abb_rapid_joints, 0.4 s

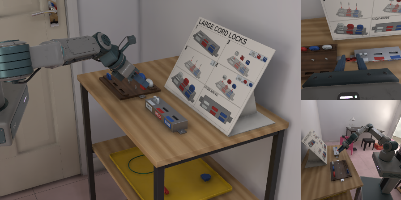R joints 63 72 88 125 67 -46 56, 606 31 944, 65 26 -71, 38 -93 0, 33. Torso joints 502. Camera 521 -1349 1559, 7 89 -44, 100 -8 -1
MoveAbsJ [63.4,72.2,87.6,125.2,66.6,-46.2,56.1], vmax, fine, tool0;
g_MoveTo 33.4;
Set_torso [502.1];

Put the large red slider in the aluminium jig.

MoveAbsJ [66.1,73.9,84.1,112.6,77.3,-38.8,36.6], vmax, fine, tool0;
g_MoveTo 0.0;
Set_torso [503.5];
